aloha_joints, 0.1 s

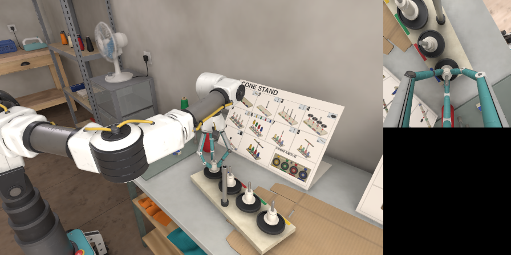R joints 94 68 -86 77 -92 93 78, 568 -471 74, 0 -1 -100, -35 94 -1, 18, tips 0 -17 199, 14 7 199, -13 7 199. Torso joints 285. Base. Camera 73 -961 630, 55 67 -50, 75 -66 -6
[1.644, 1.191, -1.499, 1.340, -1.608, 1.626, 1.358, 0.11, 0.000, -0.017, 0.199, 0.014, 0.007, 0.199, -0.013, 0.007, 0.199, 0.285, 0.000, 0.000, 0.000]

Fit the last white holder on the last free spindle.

[1.641, 1.190, -1.500, 1.338, -1.608, 1.622, 1.358, 0.03, 0.000, -0.016, 0.199, 0.014, 0.007, 0.200, -0.013, 0.007, 0.200, 0.285, 0.000, 0.000, 0.000]
